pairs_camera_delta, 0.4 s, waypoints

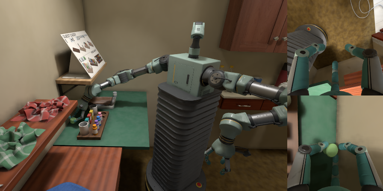R -507 162 1127, -55 83 -10, -83 -52 22, 33, tips 0 -29 147, 16 9 144, -23 15 146. L 352 331 751, -4 90 43, 8 43 -90, 60, tips 0 38 146, 33 -19 146, -33 -19 146. Base. Camera 1511, 4 -90 -43

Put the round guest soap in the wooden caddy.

R: position x=+5 y=-33 z=-13 rotation rx=-6.3 ry=-4.4 rz=+5.7 grip=-14 thumb thumb_x=+0 thumb_y=+5 thumb_z=-2 index index_x=+1 index_y=+0 index_z=+1 middle middle_x=+5 middle_y=-7 middle_z=-2 | L: position x=+0 y=+0 z=+0 grip=-1 thumb thumb_x=+0 thumb_y=+0 thumb_z=+0 index index_x=+0 index_y=+0 index_z=+0 middle middle_x=+0 middle_y=+0 middle_z=+0 | base forward=+0 left=+0 turn_left=+0.0
